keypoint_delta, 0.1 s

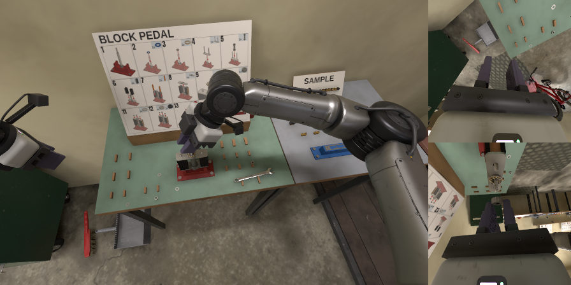R -69 420 235, -53 82 -22, 39 0 -92, 17. L -387 401 191, 9 99 15, 85 0 -53, 31. Base. Head -8 60. Camera 604, 0 87 50, 100 0 0

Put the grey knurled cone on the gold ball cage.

R497511498500500495497500503 L500500500
